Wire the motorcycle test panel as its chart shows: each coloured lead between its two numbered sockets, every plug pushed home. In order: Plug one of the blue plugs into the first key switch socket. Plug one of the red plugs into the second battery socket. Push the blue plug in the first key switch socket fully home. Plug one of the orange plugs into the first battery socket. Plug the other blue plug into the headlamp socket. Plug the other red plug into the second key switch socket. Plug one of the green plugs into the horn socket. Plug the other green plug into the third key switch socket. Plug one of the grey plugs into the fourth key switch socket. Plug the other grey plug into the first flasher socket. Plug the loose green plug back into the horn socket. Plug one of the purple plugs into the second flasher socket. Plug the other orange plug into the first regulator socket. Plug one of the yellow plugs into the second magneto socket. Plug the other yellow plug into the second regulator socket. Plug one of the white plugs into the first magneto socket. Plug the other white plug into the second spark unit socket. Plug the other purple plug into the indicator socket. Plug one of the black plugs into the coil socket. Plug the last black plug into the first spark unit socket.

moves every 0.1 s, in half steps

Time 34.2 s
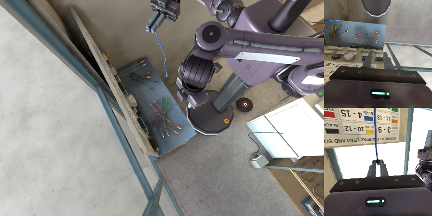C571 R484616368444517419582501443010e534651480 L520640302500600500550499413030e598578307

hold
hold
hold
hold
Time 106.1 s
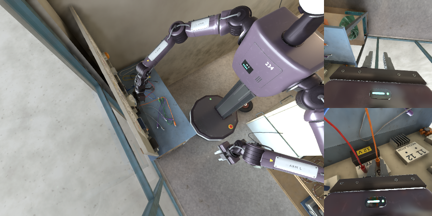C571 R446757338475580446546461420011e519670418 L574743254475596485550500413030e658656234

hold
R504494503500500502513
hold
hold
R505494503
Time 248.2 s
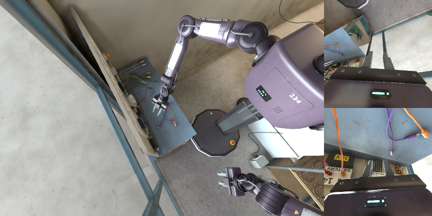C571 R480763325466584457582504443030e529648404 L565714227471596499503500400030e649638190

R534550426492480498500e496556452
R533540440494484499500e501546459
R528530457494488499500e502536470
R520518472496492499500e502524480
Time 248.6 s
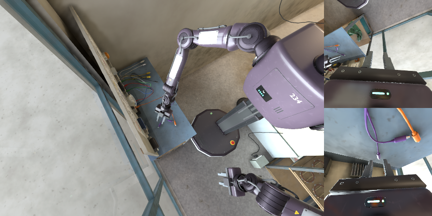C571 R486771314472582450588501452030e529659395 L565714227471596499503500400030e649638190

R511508486
hold
hold
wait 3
R500498502
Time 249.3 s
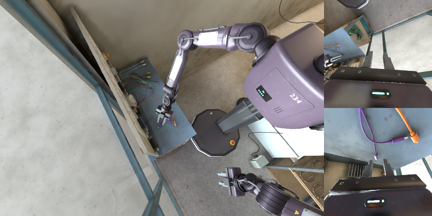C571 R487773312473582449588500453030e529660394 L565714227471596499503500400030e649638190

hold
R500498502
hold
hold
R493516492
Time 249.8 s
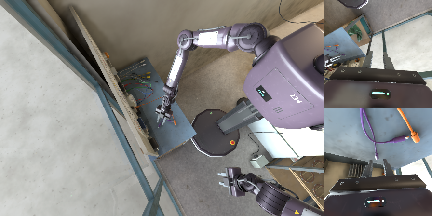C571 R487773312473582449588500453030e529660394 L565714227471596499503500400030e649638190

R485532485
R489534485500502500500
R497528495
R502516500
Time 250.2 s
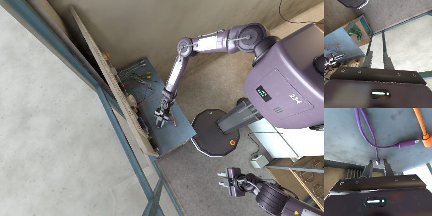C571 R484780310473582450588500453030e529665388 L565714227471596499503500400030e649638190

R502504502
hold
R502500500500500500470
hold
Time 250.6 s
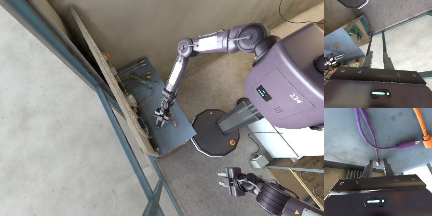C571 R484780310473582449588500452030e529666388 L565714227471596499503500400030e649638190

hold
hold
hold
hold
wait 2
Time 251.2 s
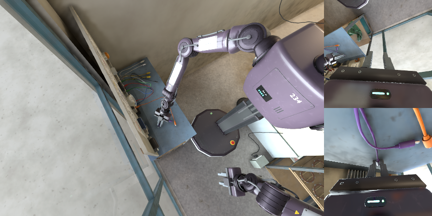C571 R484780310473582449588500452011e529666388 L565714227471596499503500400030e649638190

R502486502
R503472503
R503452505
R505442507498502502500
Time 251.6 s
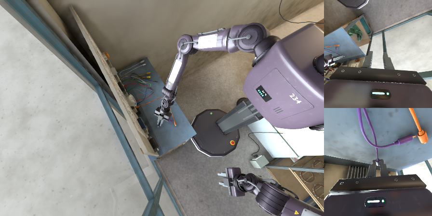C571 R485776310473582450588500452011e529662392 L565714227471596499503500400030e649638190

R506436509498504502500
R508434510496506501500
R506422509496506501500e500454539
R508410512498506502500e501446541
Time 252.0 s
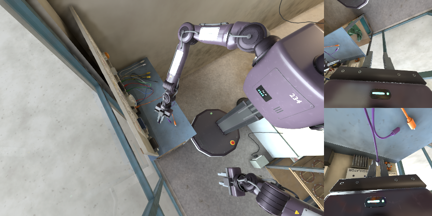C571 R486760312470580449586500449011e529653401 L565714227471596499503500400030e649638190

R507392514498508502500
R509380514496508501500
R511376515495508503500
R511374515493510505500
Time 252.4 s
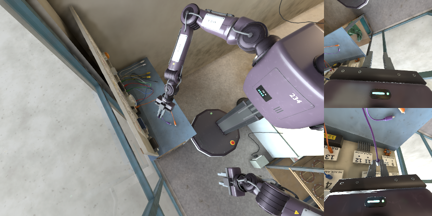C571 R487734315465578449582500443011e534640413 L565714227471596499503500400030e649638190

R509380514493510505500
R506384511495510503500
R506386509495510503500
R504386509495508505500
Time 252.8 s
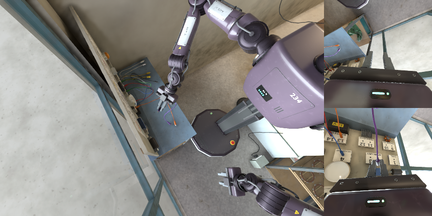C571 R489711318459575449578500438011e541627421 L565714227471596499503500400030e649638190

R504386509493508505500
R502386509493508505500
R501390506493508505500
R499396504495506505500
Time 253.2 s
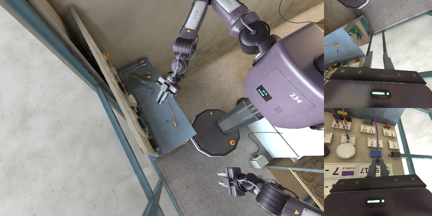C571 R489686320453571448574500433011e548619426 L565714227471596499503500400030e649638190

R498398502494506507500e514498509
R498400502492506507500
R498400502492506507500
R498400502494506507500
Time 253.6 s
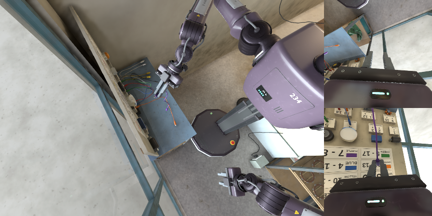C571 R488661321446565447570500429011e552618428 L565714227471596499503500400030e648638190

R498398502494506507500
R497400503494506507500
R494410517494506507500
R492424535497508505500
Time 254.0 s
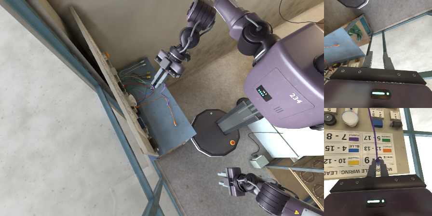C571 R487642322441561446568500426011e550619427 L565714227471596499503500400030e648638190

R492448549499508506500
R491470553501506504500
R491484553501506504500e537502516
R491492551503508503500e534502515
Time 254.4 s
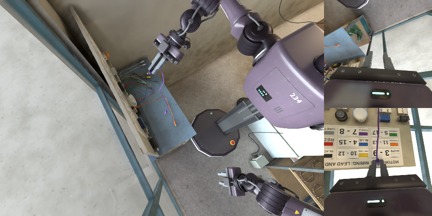C571 R485632334436558450563503422011e558618431 L565714227471596499503500400030e648638190

R490508555505508503500e546496516
R489530563508508502500
R487556569510508500500
R487578569513508499500
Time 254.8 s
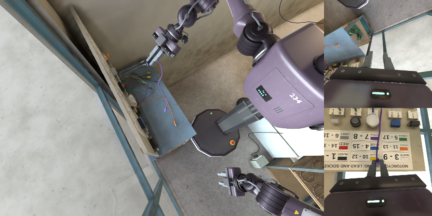C571 R481639347433561458558508419011e571616434 L565714227471596499503500400030e648638190

R486592566513506499500
R480600565515506499500
R470600563515506499500
R463598560513506497500e488498499
